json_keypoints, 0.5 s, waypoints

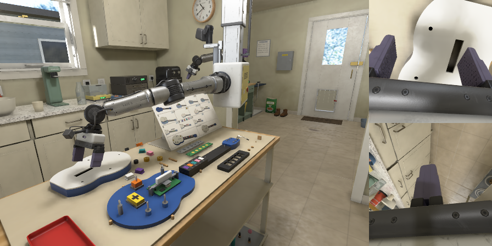R 481 -366 333, 52 0 -85, -85 0 -52, 0. L 327 929 113, 3 37 -93, 100 -8 0, 93. Base. Camera -290 1389 436, 41 -87 -27, -91 -42 -3
{"right": {"points": [418.2, -366.8, 434.7, 489.6, -366.3, 337.8, 472.6, -366.3, 327.3]}, "left": {"points": [323.1, 884.2, 224.8, 382.9, 924.4, 113.6, 270.7, 933.5, 113.4]}, "base": [0.0, 0.0, 0.000]}

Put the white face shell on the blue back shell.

{"right": {"points": [418.1, -366.5, 434.6, 489.5, -366.0, 337.7, 472.5, -366.0, 327.2]}, "left": {"points": [327.7, 868.9, 199.2, 387.9, 908.7, 88.0, 275.8, 918.7, 87.9]}, "base": [-0.1, 0.0, 0.000]}
